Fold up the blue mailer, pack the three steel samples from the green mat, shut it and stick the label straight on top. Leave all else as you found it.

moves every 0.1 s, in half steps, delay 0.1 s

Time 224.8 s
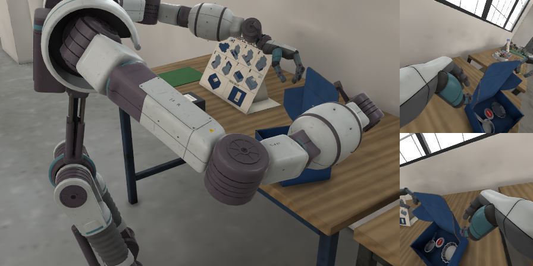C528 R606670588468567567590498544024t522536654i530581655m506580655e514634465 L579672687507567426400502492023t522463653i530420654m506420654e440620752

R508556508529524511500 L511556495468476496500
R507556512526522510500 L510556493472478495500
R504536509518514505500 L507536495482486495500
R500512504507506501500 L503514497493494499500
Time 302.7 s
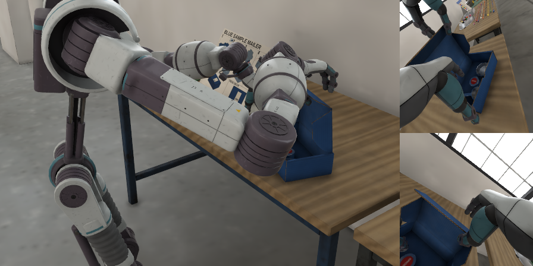C528 R594661629532592520579462548065t522515653i530601654m506601655e532632492 L553698654508600504413504549083t522512652i522372653m509446593e435667728

Rt500499500 L521504467512534493500
Rt499499500 L521504469512534493500
L523506468513534494500
L528514468511532495500
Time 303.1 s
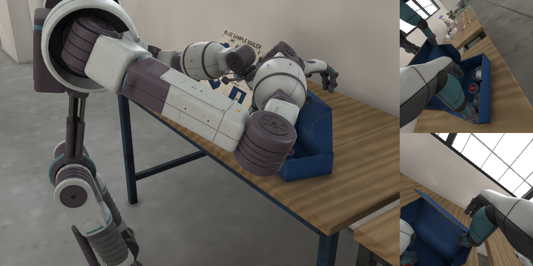C528 R594661629532593520579462548066t522515653i530601654m506601655e532632492 L558699647515598512428503569083t522512652i522372653m509446593e443665726

L531526471508530494500
L536536473506526493500
L537544475504524494500
Rt500500501 L530550483504518494500
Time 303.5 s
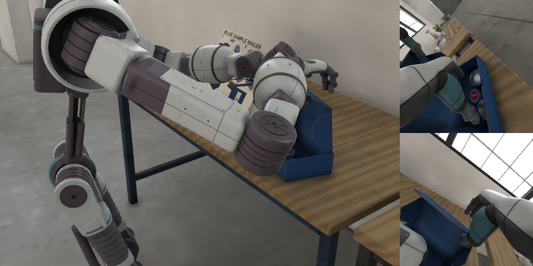C528 R594661629532593520579462548066t521514653i530601654m506601655e532632492 L565703641522597514445500583083t522512652i522372653m509446593e451665723

L521554489503512497500
L512558497
Rt500501500 L506554499
L501534502
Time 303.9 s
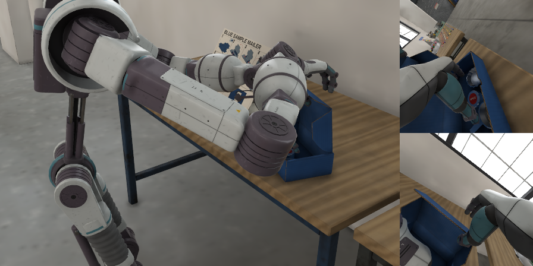C528 R594661629532593520579462548067t521514654i530601654m506601655e532632492 L570714639525596514453499588083t522512652i522372653m509446593e454667718

L501512502
Rt500501499 L500500500499500498500
hold
hold
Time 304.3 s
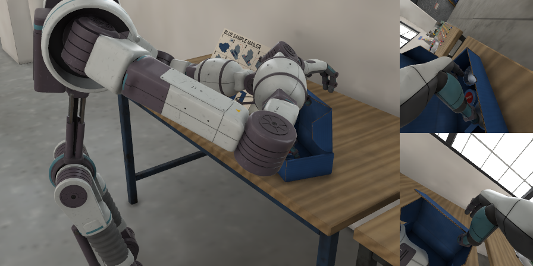C528 R594661629532592520579462548066t521515653i530601654m506601655e532632492 L570719639526596514453500588083t522512652i522372653m509446593e454669717

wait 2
L500498500
hold
Rt500500501
hold
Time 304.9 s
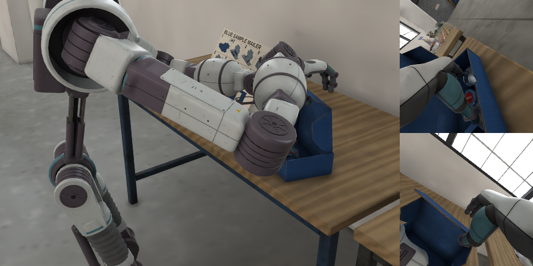C528 R594661629532593520579462548065t521515653i530601654m506601655e532632492 L570718639526596514453500588083t522512652i522372653m509446593e453669718

hold
hold
hold
hold
hold
Rt500501499
hold
hold
hold
hold
hold
Rt500499500
hold
hold
Rt500500501
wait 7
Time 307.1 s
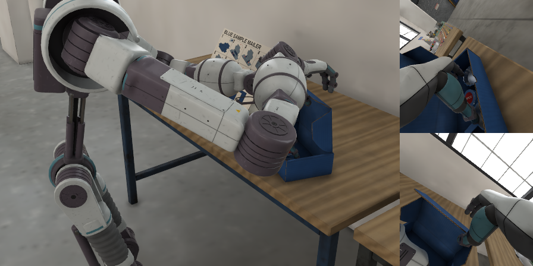C528 R594661629532593520579462548066t521515653i530601654m506601655e532632492 L570718639526596514453500588083t522512652i522372653m509446593e453669718

Rt500501499
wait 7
Rt500500501
hold
hold
hold
hold
hold
hold
Rt500501499
hold
hold
L500516500
L500532500
